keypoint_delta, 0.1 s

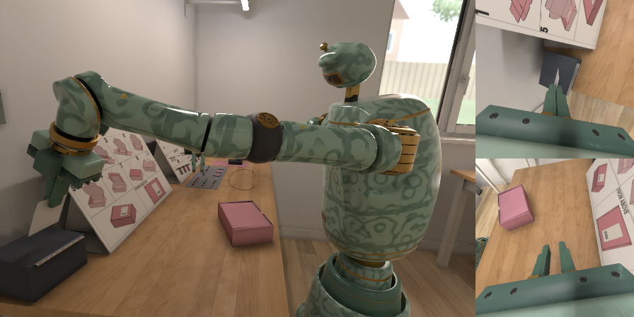R -136 264 891, 8 70 -71, -99 0 -11, 18. L -333 199 431, -46 88 13, 86 47 -21, 0. Base. Camera 377, 1 24 97, 100 -5 0

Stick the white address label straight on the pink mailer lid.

R500500500 L500500500496499500504503498 B500500500
